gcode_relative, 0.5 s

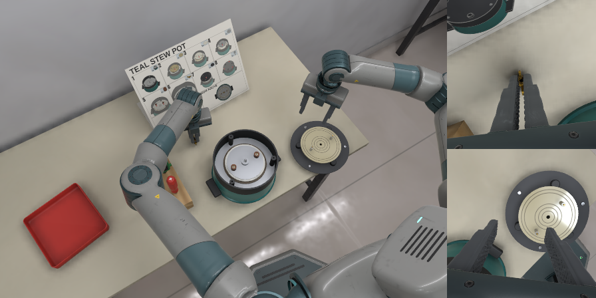R 587 -197 182, 0 0 -100, -77 -64 0, 72. L 725 194 25, 0 1 -100, -10 -100 -1, 7. Base. Camera 121 308 1227, 40 -15 -91, -36 -93 0

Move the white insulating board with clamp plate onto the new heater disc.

T2 G91 G1 X-14.2 Y-4.9 Z71.7 A0.0 B-0.1 C-2.5 S72.4
